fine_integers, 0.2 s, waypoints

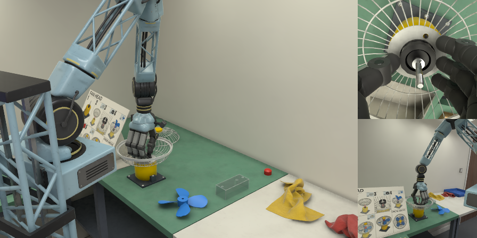R 543 82 125, -4 0 -100, -100 -3 4, 49, tips 0 -36 176, 30 32 178, 0 37 178, -30 33 178. Base. Camera -569 -858 807, 77 53 -35, 56 -83 -2
54270,8181,12486,22318,-21736,-502,4925,0,-3601,17568,3035,3231,17776,0,3654,17823,-3034,3312,17769,0,0,0

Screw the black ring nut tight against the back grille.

54281,8085,12459,17575,-25805,-575,1178,0,-901,16668,3034,1931,17476,0,1954,17423,-3034,2012,17469,5,0,0
